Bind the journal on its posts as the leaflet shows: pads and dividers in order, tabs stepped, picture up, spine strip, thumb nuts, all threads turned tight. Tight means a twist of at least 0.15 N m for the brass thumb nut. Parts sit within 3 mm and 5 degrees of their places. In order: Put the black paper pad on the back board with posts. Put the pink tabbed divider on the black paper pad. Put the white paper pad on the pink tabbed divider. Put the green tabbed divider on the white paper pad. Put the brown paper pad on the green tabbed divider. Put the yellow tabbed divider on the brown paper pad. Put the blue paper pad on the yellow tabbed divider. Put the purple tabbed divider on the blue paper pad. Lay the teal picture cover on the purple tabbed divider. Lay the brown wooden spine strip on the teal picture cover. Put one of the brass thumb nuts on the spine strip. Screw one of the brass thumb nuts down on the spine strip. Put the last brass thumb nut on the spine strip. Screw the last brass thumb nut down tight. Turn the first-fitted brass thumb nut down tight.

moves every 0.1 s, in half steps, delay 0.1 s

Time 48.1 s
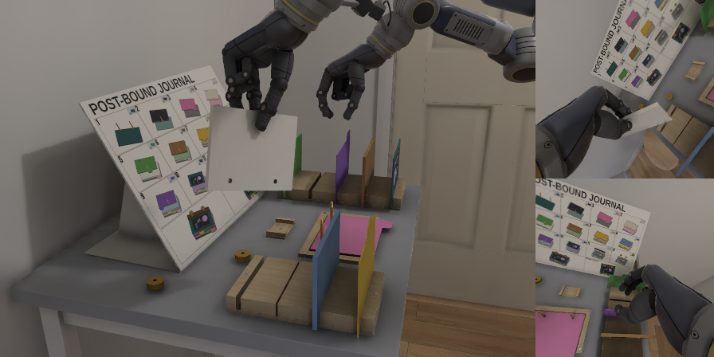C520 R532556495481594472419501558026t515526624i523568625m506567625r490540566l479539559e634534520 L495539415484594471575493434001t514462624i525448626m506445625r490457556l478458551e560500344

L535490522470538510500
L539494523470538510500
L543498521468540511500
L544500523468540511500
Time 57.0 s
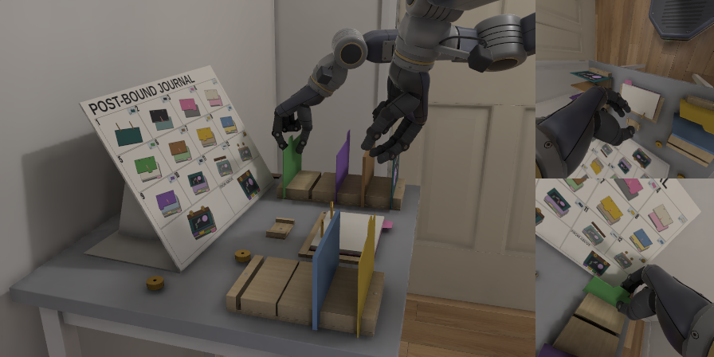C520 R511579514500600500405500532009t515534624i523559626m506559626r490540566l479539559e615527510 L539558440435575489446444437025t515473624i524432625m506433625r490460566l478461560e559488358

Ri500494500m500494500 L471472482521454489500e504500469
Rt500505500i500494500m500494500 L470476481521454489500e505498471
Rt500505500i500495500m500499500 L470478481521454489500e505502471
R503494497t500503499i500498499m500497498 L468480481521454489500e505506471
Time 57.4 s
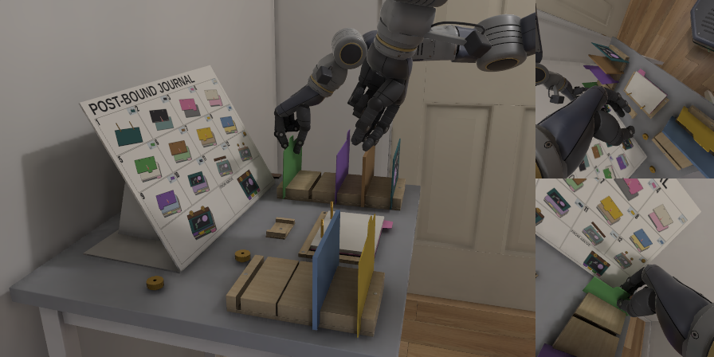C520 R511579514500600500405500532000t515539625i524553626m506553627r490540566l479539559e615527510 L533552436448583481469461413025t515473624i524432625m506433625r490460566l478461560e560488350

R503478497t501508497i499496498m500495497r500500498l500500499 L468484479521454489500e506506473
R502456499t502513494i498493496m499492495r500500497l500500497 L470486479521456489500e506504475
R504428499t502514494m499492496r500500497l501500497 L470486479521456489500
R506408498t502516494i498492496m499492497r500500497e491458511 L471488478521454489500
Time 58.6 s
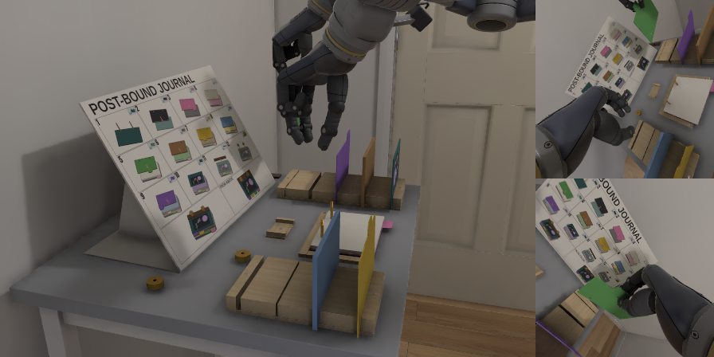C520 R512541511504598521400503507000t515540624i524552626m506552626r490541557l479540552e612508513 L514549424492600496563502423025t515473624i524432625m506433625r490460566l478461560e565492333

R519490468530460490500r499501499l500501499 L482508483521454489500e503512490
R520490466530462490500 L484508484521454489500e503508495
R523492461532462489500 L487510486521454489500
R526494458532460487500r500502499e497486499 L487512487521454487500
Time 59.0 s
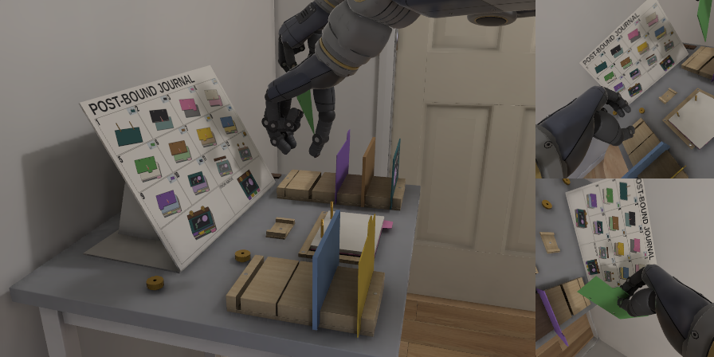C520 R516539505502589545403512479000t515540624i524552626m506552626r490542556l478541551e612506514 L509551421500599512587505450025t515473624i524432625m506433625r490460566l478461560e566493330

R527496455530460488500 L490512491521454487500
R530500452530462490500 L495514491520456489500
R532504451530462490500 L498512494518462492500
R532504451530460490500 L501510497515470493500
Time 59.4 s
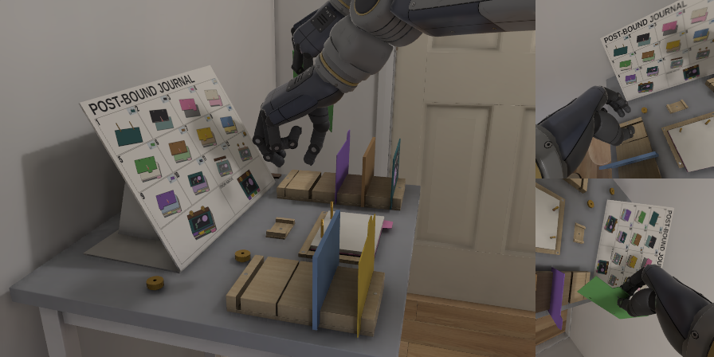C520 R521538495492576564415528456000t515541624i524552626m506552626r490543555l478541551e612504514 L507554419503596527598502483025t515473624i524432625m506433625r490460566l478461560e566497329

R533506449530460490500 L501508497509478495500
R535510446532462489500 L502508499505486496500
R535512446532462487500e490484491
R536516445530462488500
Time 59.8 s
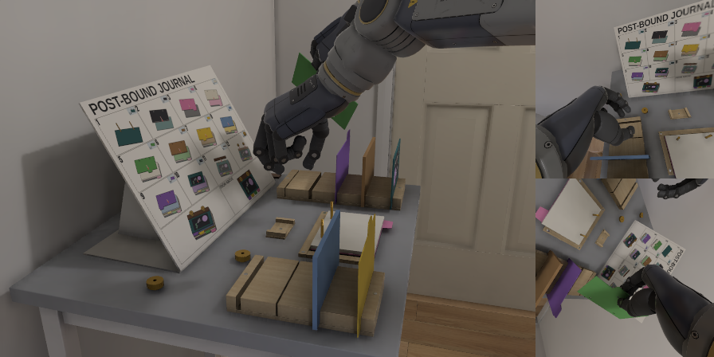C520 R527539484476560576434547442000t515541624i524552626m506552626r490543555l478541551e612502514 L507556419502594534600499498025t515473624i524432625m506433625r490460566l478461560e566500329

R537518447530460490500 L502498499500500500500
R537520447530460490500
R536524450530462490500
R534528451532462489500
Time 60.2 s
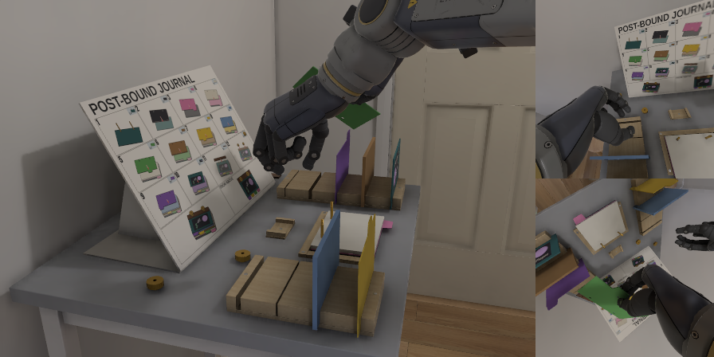C520 R534543472456544578457566439000t515541624i524552626m506552626r490543555l478541551e610500512 L507556419502594534600499498025t515473624i524432625m506433625r490460566l478461560e566500329

R535530452532462487500e483492480
R533532455530460488500e485492480
R532536457530460490500e484496478
R533542459530462490500e482502477
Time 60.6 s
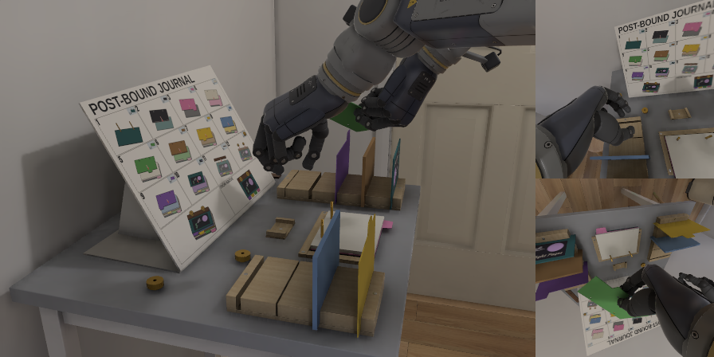C520 R540550462436530571481583448000t515541624i524552626m506552626r490543555l478541551e606498507 L507556419502594534600499498025t515473624i524432625m506433625r490460566l478461560e566500329

R530544463530462490500e483502474
R527548468530460488500
R524550471530460488500
R523552473530462490500
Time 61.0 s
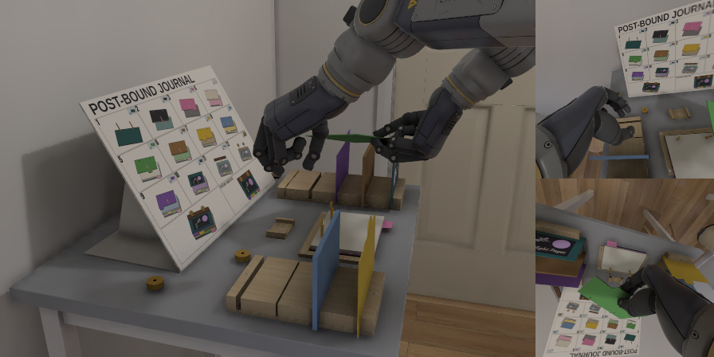C520 R546560453419521554502594467000t515541624i524552626m506552626r490543555l478541551e603499502 L507556419502594534600499498025t515473624i524432625m506433625r490460566l478461560e566500329

R521558480530462490500
R518562483530462490500
R513562487521474493500
R508560493509488497500e492524482
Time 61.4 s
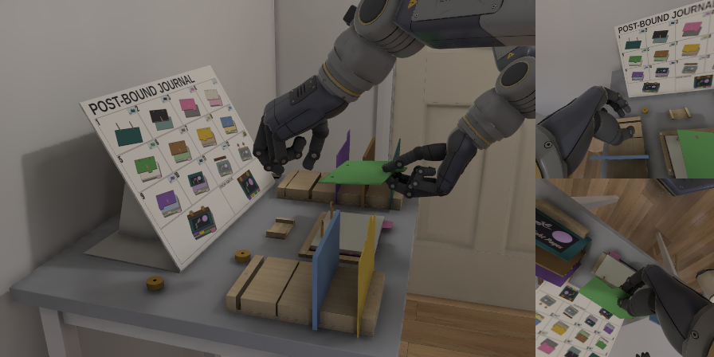C520 R549573448407517534515599492000t515541624i524552626m506552626r490543555l478541551e599502496 L507556419502594534600499498025t515473624i524432625m506433625r490460566l478461560e566500329

R505550496
R506536498
R504518499
R503506501
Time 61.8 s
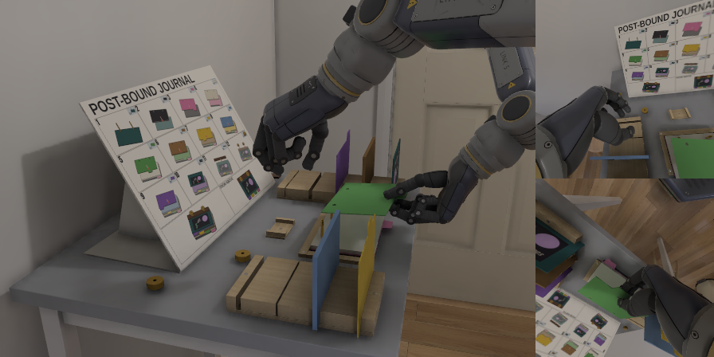C520 R550583446407517532516599495000t515541624i524552626m506552626r490543555l478541551e598507493 L507556419502594534600499498025t515473624i524432625m506433625r490460566l478461560e566501329

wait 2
R503498501
hold
R503498503
hold
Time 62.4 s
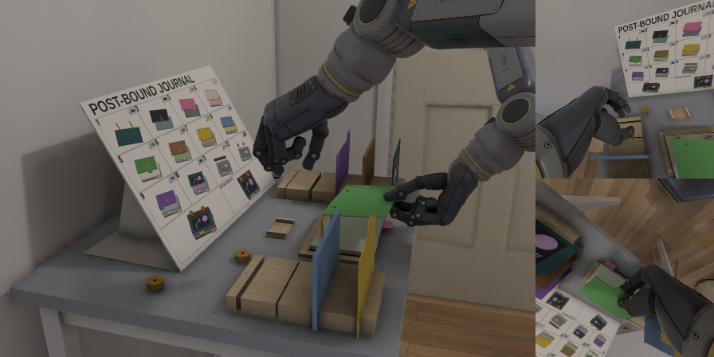C520 R549583447407517532516599495000t515541624i524552626m506552626r490543555l478541551e598508493 L507556419502594534600499498025t515473624i524432625m506433625r490460566l478461560e566501329

R503498503500498500500 L505498503
R503498501
L503498501
hold
R499500503499498498500
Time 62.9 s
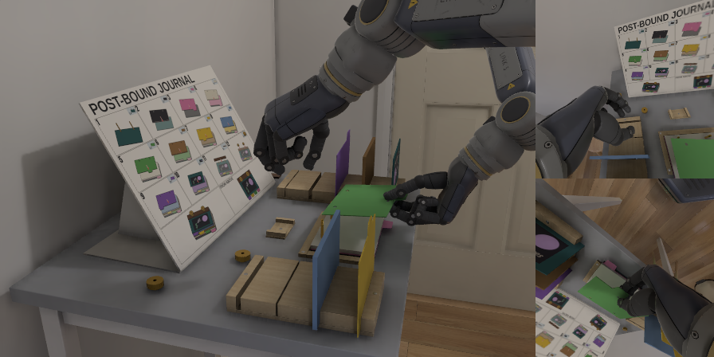C520 R550583447406517531516599495000t515541624i524552626m506552626r490543555l478541551e598508493 L507556419502594534600499498025t515473624i524432625m506433625r490460566l478461560e566501329

R492504507498492494500
R486506509497488492500
R485506511498488494500
R484506510499492496500
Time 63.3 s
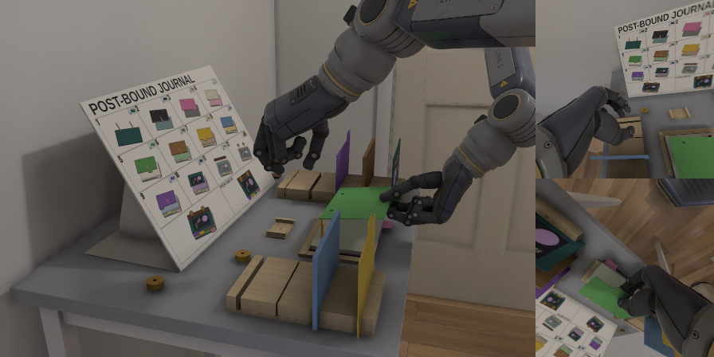C520 R547584448406521526520598495000t515541624i524552626m506552626r490543555l478541551e599506496 L507556419502594534600499498025t515473624i524432625m506433625r490460566l478461560e566501329

R485504507
R492504503
R498506501
R503508501
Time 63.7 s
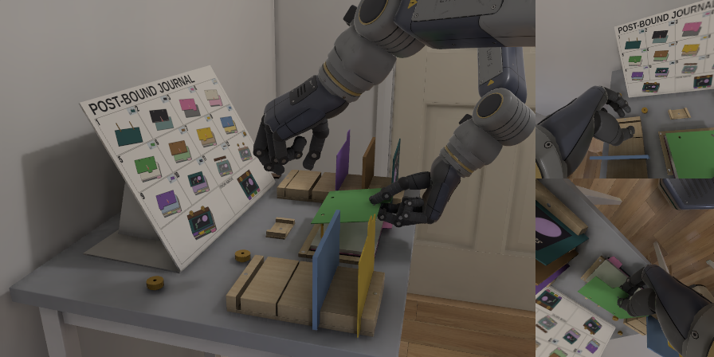C520 R544586449405523522522597495000t515541624i524552626m506552626r490543555l478541551e600506497 L507556419502594534600499498025t515473624i524432625m506433625r490460566l478461560e566501329

R503508501
R503508501
R502508499
R502506499
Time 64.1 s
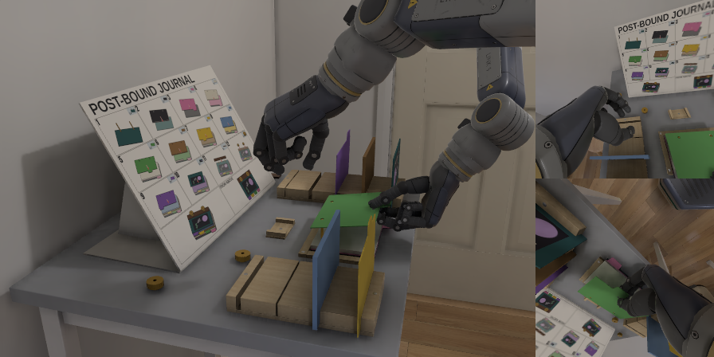C520 R544588449405523522522597495000t515541624i524552626m506552626r490543555l478541551e600507497 L507556419502594534600499498025t515473624i524432625m506433625r490460566l478461560e566501329

R503506503
R503506503
R503504501
hold
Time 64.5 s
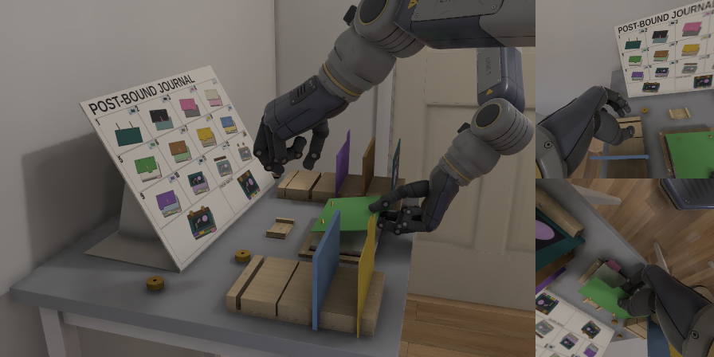C520 R544590449405523522522597495000t515541624i524552626m506552626r490543555l478541551e600508497 L507556419502594534600499498025t515473624i524432625m506433625r490460566l478461560e566501329

hold
hold
R504498499497504492500t501507498i499496499m500496498
R503498497495508485500t501500500i500499500m500499500
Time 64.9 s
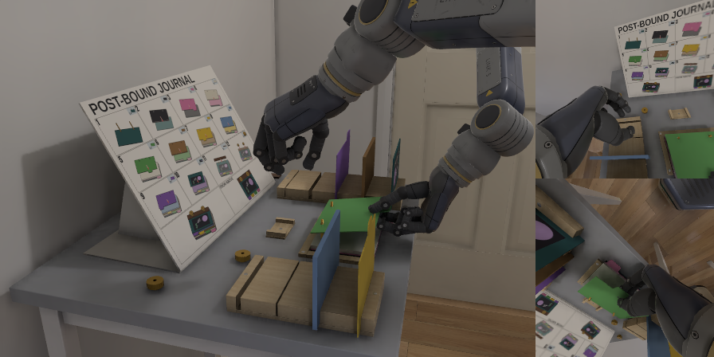C520 R544590449406524523523597495000t515540624i524552626m506552626r490543555l478541551e600509496 L507556419502594534600499498025t515473624i524432625m506433625r490460566l478461560e566501329

R501496497495510479500t500499500i500501500m500502500
R501496497494512475500t500498500i500503500m500503500
R501498497491508473500t500497500i500505500m500504500e496484495
R502504499491504473500t500493500i500508500m500508500r500499502l500499501
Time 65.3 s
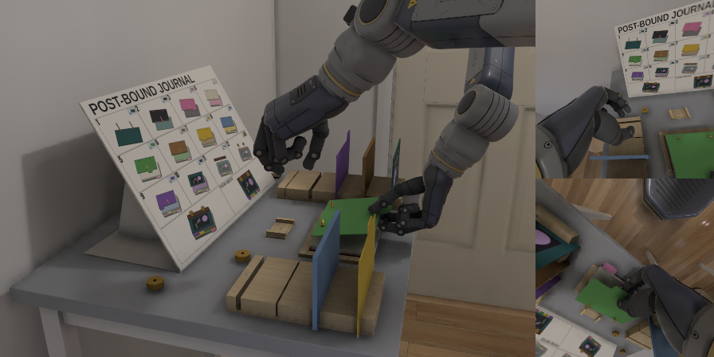C520 R544590449413541528539591488002t515538625i524555626m506555626r490543555l478541551e600506496 L507556419502594534600499498025t515473624i524432625m506433625r490460566l478461560e566501329

R504506501491502473500t500495500r500496503l501497503
R510508499492500475500m500504499r500499505l501498505
R518504496494500483500r500499504
R525502494497500492500r500500506l500500502
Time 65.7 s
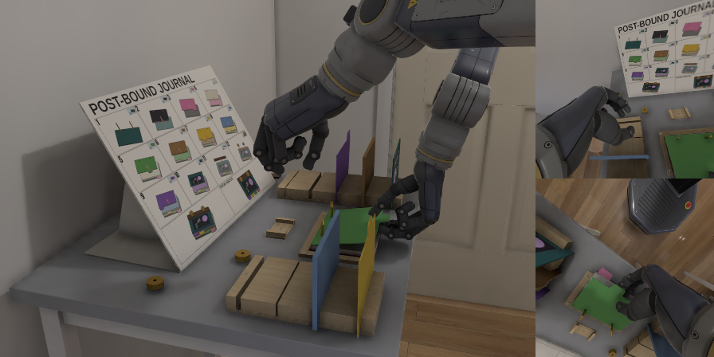C520 R546592448423558526555582482014t515533625i524562626m506562626r490541560l479539555e600505496 L507556419502594534600499498025t515473624i524432625m506433625r490460566l478461560e566500329

R529498492499500496500l500500502
R531494492r500500504
R527488493l501500502
R523478494t500496500i500503500m500503500
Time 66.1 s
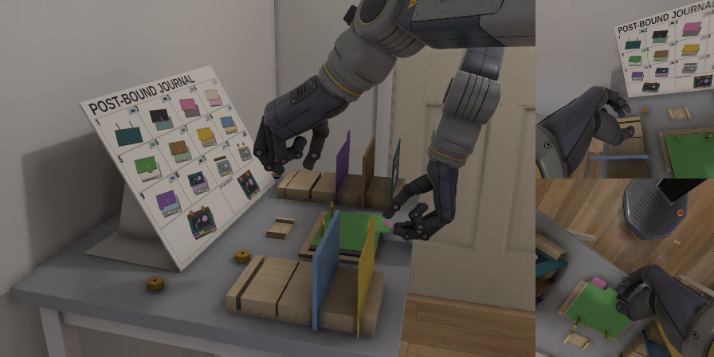C520 R552592446425560525557580481015t515532625i524562626m506562625r490540565l478539557e600505497 L507556419502594534600499498025t515473624i524432625m506433625r490460566l478461560e566500329

R515448499498502501500t500494500i500505500m500506500l500500502
R506422506496508501500m500505500e509454520
R501420510489524504500e514458523
R500432513481540506500e518472528
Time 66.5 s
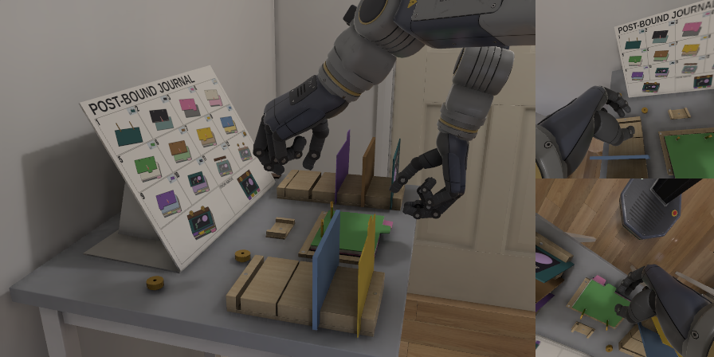C520 R554579446425560528556580476025t515527625i524567626m506567625r490540566l478539560e602499500 L507556419502594534600499498025t515473624i524432625m506433625r490460566l478461560e566500329

R498442518479546507500e518482528 Le496500501
R497446522479546507500e520486527
R498452524477546508500e523488530 L503498501
R499456528477546508500
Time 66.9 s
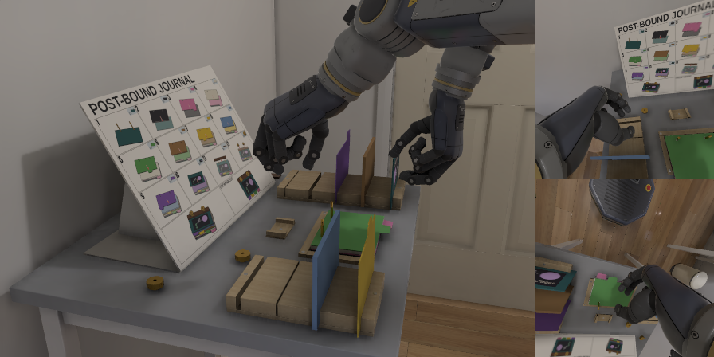C520 R554567451434563542538576447026t515527625i524567626m506568625r490540566l478539560e606494507 L507556419502594534600499498025t515473624i524432625m506433625r490460566l478461560e566500329

R496458531479546507500
R496464533479546507500
R497468535480546509500
R496470539480546509500e528496526
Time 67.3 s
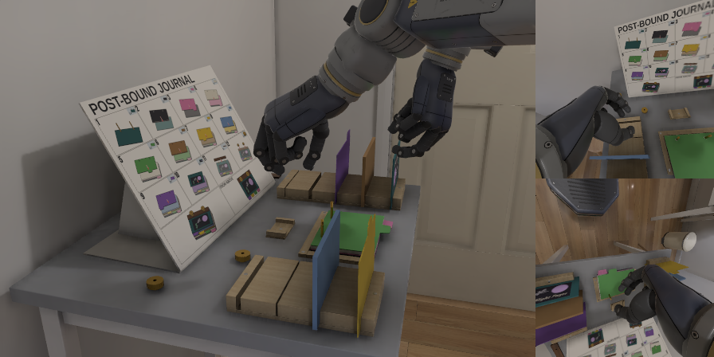C520 R553558458448568552511566426026t515527625i524567626m506568625r490540566l478539560e612493514 L507556419502594534600499498025t515473624i524432625m506433625r490460566l478461560e566500329

R495474542479546507500e530494528
R495478542479546507500
R495482542477546508500
R496484544478546510500
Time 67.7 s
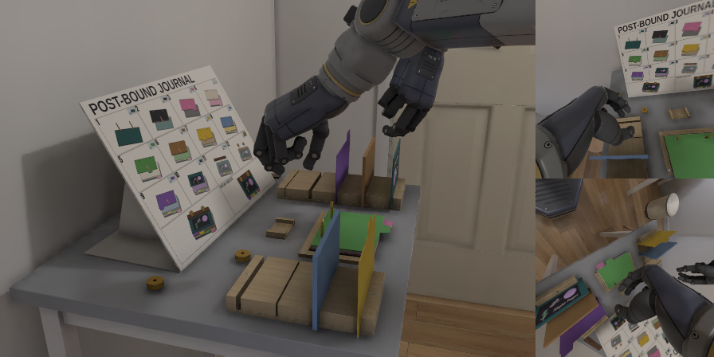C520 R552553468464574557479553418026t515527625i524567626m506568625r490540566l478539560e619492520 L507556419502594534600499498025t515473624i524432625m506433625r490460566l478461560e566500329

R496488546480546509500
R498490543479546507500e530506521
R498492543479546507500e530506519
R496494544479546507500e527510516
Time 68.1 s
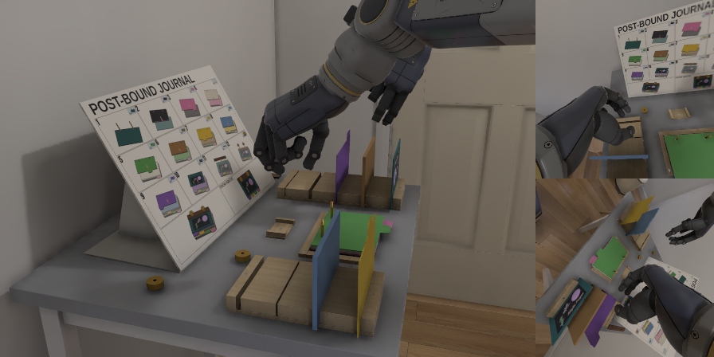C520 R552551477479582554448537423026t515527625i524567626m506568625r490540566l478539560e627494526 L507556419502594534600499498025t515473624i524432625m506433625r490460566l478461560e566500329

R496498544479546507500
R498502543480546509500
R497504541480546509500
R498504539479546507500
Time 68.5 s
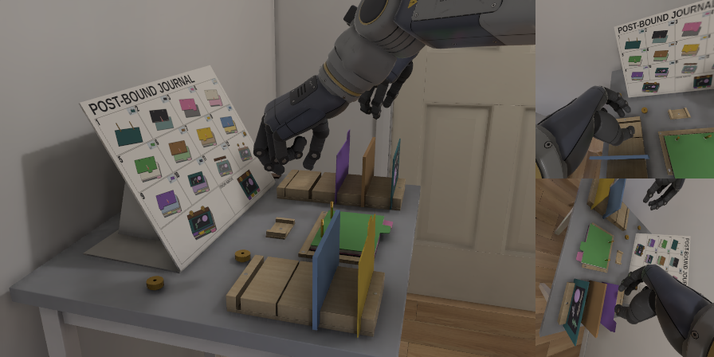C520 R551552487492589545421522442026t515527625i524567626m506568625r490540566l478539560e633498530 L507556419502594534600499498025t515473624i524432625m506433625r490460566l478461560e566500329

R498506537479546507500e520520508
R499508534479546507500e520518508
R500510532479546507500e520520508
R499512530480546509500e516524505
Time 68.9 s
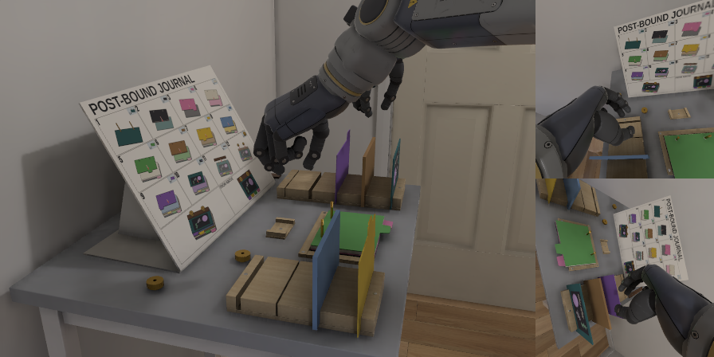C520 R551554494501595530405510471026t515527625i524567626m506568625r490540566l478539560e638502532 L507556419502594534600499498025t515473624i524432625m506433625r490460566l478461560e566500329

R498512526480546509500e514524504
R501514521477546508500
R502518518479546507500
R501516515479544507500
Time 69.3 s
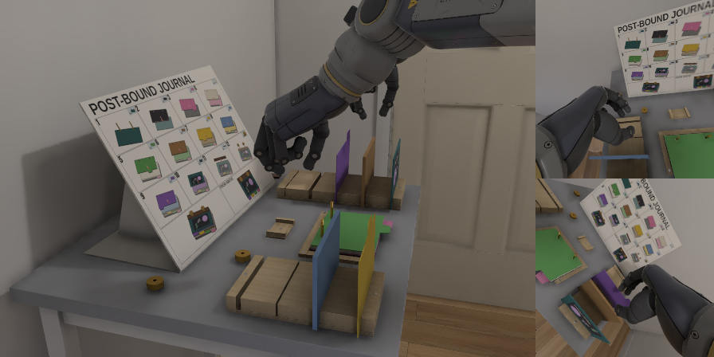C520 R550557499503599513400502506026t515527625i524567626m506568625r490540566l478539560e642508533 L507556419502594534600499498025t515473624i524432625m506433625r490460566l478461560e566500329

R503514508483538506500
R501512504487528504500
R503518501492516503500e499512496
R503524501
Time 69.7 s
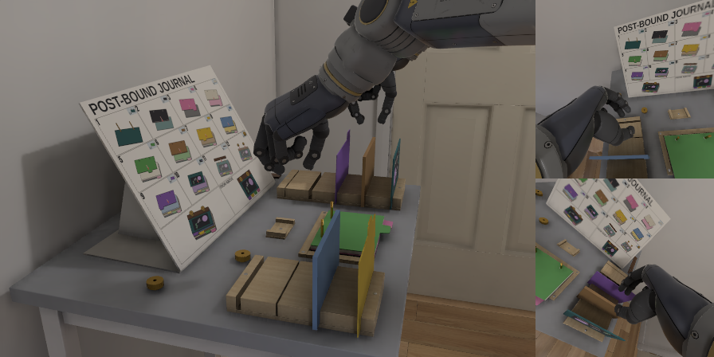C520 R550561501500600500405501531026t515527625i524567626m506568625r490540566l478539560e644514533 L507556419502594534600499498025t515473624i524432625m506433625r490460566l478461560e566500329

R502518499
hold
hold
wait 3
R501498497
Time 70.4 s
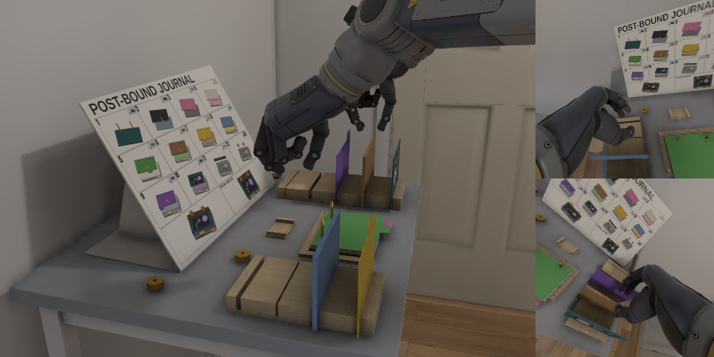C520 R550564501500600500405500532026t515527625i524567626m506568625r490540566l478539560e644516533 L507556419502594534600499498025t515473624i524432625m506433625r490460566l478461560e566500329

hold
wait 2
R504512499
R504528499
R502542499
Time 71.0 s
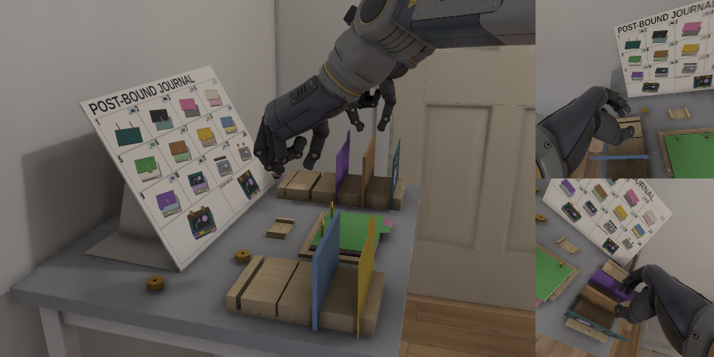C520 R550565501501600500405500531026t515527625i524567626m506568625r490540566l478539560e644516532 L507556419502594534600499498025t515473624i524432625m506433625r490460566l478461560e566500329

R500550500e500522494
R502544499
R502532499
R502522499
